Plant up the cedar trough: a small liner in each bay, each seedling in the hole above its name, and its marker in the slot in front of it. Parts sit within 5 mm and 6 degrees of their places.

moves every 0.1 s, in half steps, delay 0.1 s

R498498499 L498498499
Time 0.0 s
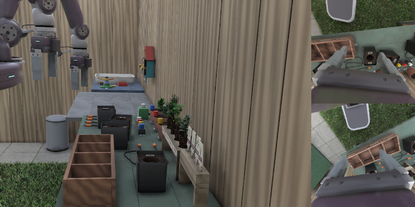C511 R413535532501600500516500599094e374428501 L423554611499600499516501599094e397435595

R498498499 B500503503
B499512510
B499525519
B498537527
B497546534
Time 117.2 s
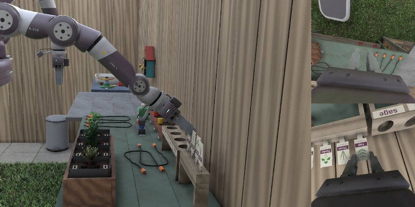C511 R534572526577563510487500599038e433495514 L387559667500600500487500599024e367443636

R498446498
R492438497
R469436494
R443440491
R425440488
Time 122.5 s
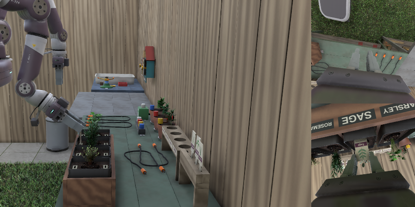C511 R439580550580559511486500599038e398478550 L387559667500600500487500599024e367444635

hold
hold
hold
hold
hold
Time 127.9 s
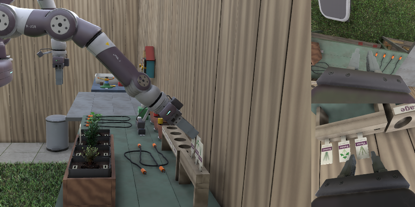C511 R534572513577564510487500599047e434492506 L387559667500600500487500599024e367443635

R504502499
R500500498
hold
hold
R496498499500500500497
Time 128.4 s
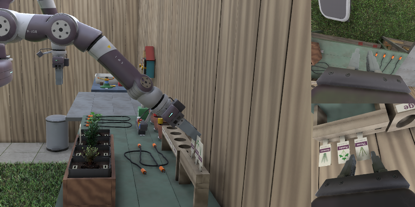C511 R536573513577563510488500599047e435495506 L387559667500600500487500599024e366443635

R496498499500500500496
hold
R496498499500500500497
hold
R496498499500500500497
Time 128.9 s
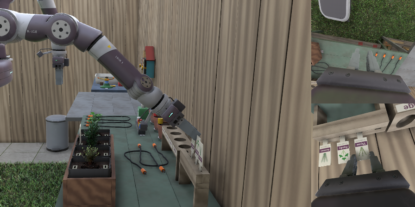C511 R536573513577563510488500599040e435495506 L387559667500600500487500599024e366443635

hold
hold
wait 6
R496482499
R496464499
R494446497
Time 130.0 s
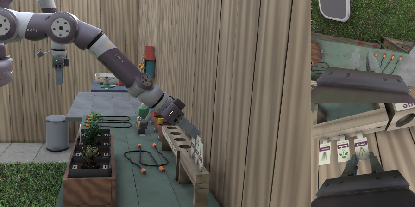C511 R536571513577563510488500599038e435494506 L387559667500600500487500599024e366443635

R490442497
R480454497
R466472498500498500500
R448480495
R431480491
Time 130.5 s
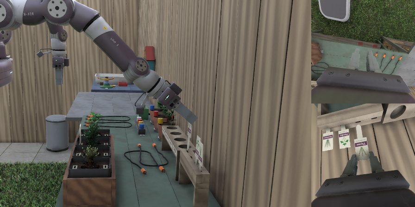C511 R531559512577563510487500599038e432481506 L387559667500600500487500599024e366443635

R413478487
R397478483
R392480480502500500500
R392482480500500498500
R392484478500500498500
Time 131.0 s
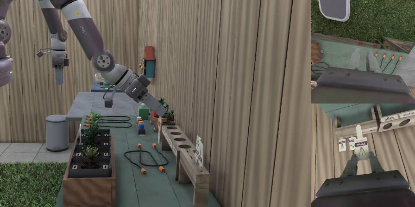C511 R503553508578561510488500599038e419460503 L387559667500600500487500599024e367444635

R392484478
R392484478500500498500
R392484478
R392484478
R392486478500500498500
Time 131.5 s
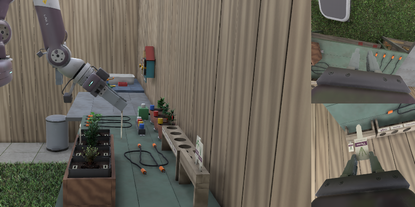C511 R474548502579560509488501599038e406448499 L387559667500600500487500599024e367444635

R396488480
R402492481
R419496484
R439502490
R455512492
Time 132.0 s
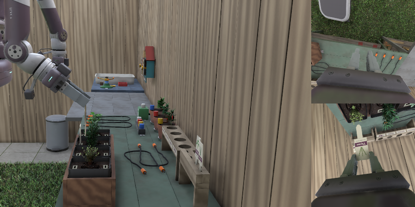C511 R450547498580559509488501599038e397444494 L387559667500600500487500599024e367444635

R463524493
R478548495e557552477 Le500500498
R492570499
R502570498
R502552498
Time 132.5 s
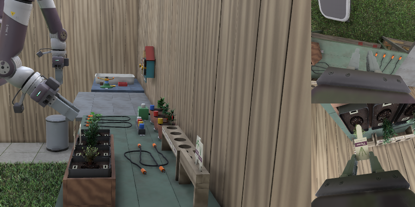C511 R445559498580560510488500599038e407454490 L387559667500600500487500599024e367444635

R500530500
R496514499
R498504500
hold
hold
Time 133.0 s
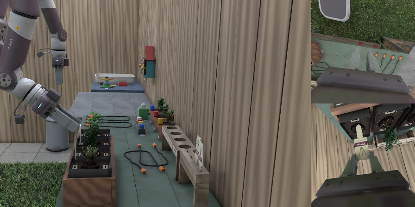C511 R446565498580559509488500599038e412463490 L387559667500600500487500599024e367444635

hold
hold
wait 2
R497506490500500498500
R496514483501502496500
R498518486
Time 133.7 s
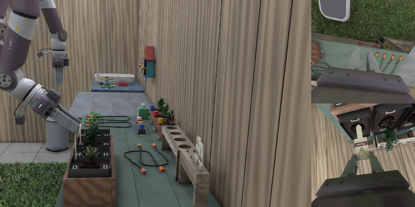C511 R446565497580559509488500599038e412464489 L387559667500600500487500599024e367444635

R499520492
R498520498
R496522499
R498528500
R498532500
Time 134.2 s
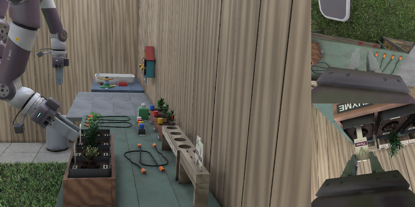C511 R446571496581558509489500599038e414471486 L387559667500600500487500599024e367444635

R498532498
R498528498
R498520500
R496510499
hold
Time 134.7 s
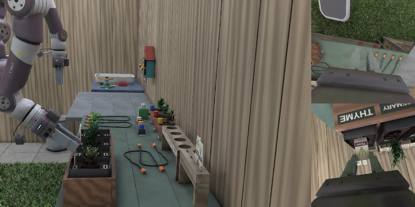C511 R446580496581558509489500599038e416480486 L387559667500600500487500599024e367444635

hold
hold
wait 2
R500498500
hold
R500498498
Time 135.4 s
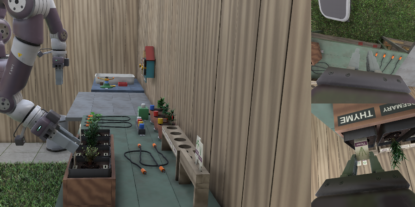C511 R446580496581558509489500599038e416480486 L387559667500600500487500599024e367444635

hold
hold
hold
R498500500500500500509
hold
hold
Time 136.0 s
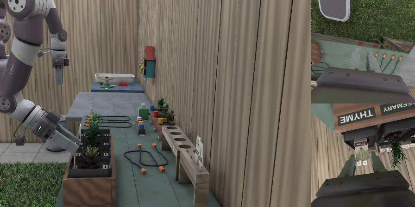C511 R446580496581558509489500599047e417480486 L387559667500600500487500599024e367444635

hold
hold
hold
hold
hold
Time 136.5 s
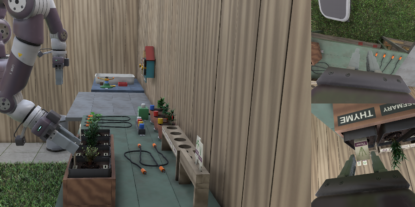C511 R446580496581558509489500599047e417480486 L387559667500600500487500599024e367444635

hold
hold
hold
hold
R494482497
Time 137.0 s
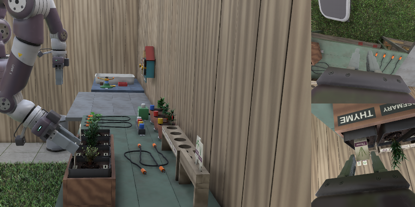C511 R446580496581558509489500599047e417480486 L387559667500600500487500599024e367444635

R490466497
R488456498
R492452499
R506458499
R524466499
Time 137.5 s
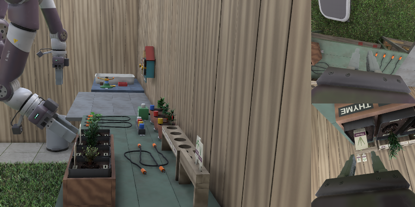C511 R445569495581558509489500599047e413468486 L387559667500600500487500599024e367444635

R554472501
R578478502500500502500
R595480502
R603478501500498502500
R603478501502498502500
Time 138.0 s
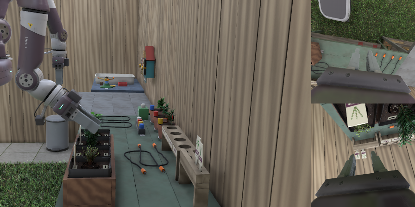C511 R464564496580559509488501599047e414461491 L387559667500600500487500599024e367444635

R603476501502500502500
R603478501500500502500
R603478501500500502500
R603478501500500502500
R603480501500498502500
